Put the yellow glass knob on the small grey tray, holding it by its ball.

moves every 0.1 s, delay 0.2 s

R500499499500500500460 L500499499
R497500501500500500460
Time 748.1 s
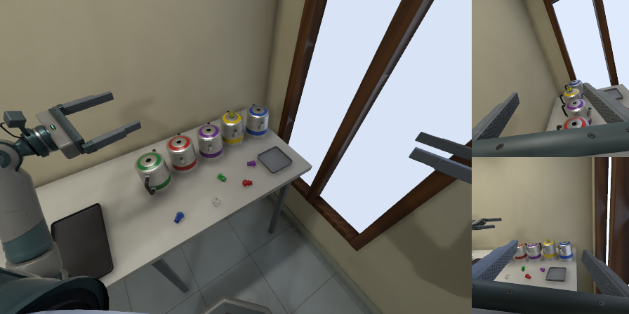C548 R605582336429507570568528567128e635628224 L423581371567507574571522433128e388642268

R493501503500501499460
R485503509499502498466
R477506515498502497500
R468509523497503495500
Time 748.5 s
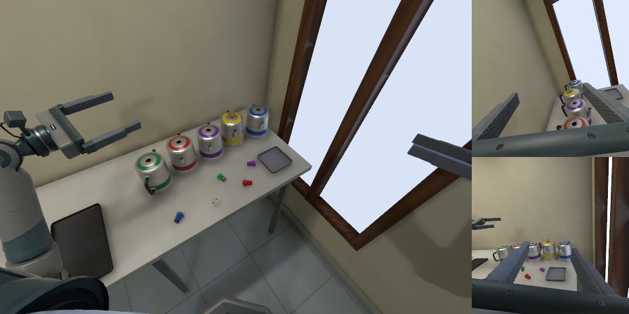C548 R604582337429508570569528567068e635628224 L423581371567507574571522433128e388642268

R460511529496504494500
R454512533496505493500e497500530
R451513535496506493500e492502537
R450513535496506493500e487504542
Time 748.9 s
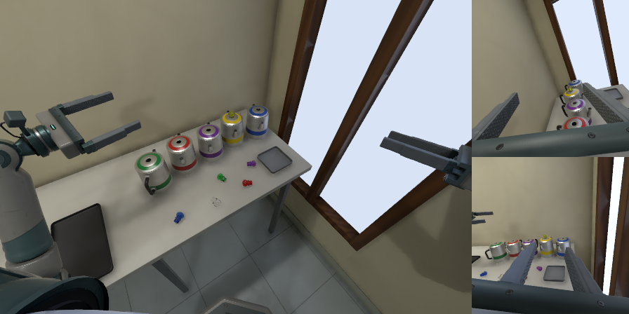C548 R592586346432515572573526563057e635628229 L423581371567507574571522433128e388642268

R450513535495506493500e483505547
R451513535495506492500e477506551
R451514535495506492500
R451513535495506492500
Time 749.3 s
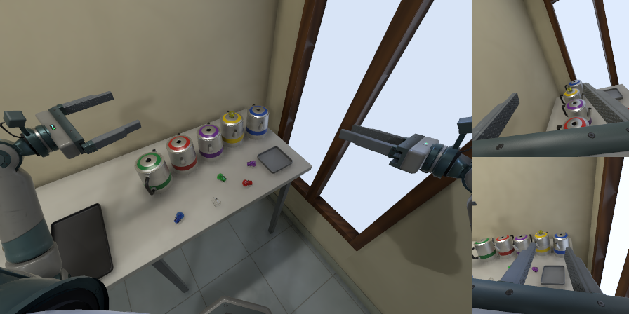C548 R574591359439525575579523556057e631629243 L423581371567507574571522433128e388642268

R450513535495505493500
R450513535495505493500
R451514535495505493500
R451514535496506492500
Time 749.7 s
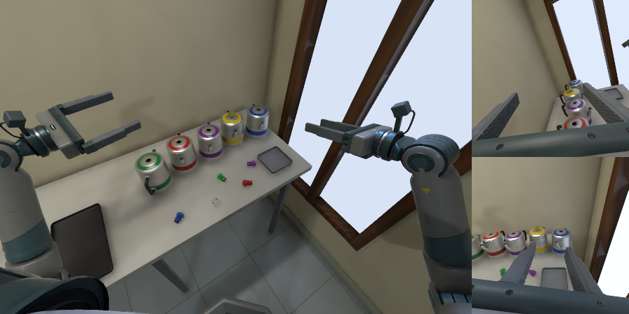C548 R559595370446534577584519550057e620631261 L423581370567507574571522433128e388642268

R452514535496506492500
R451514534495506492500
R452513534495506493500
R452513534495506493500
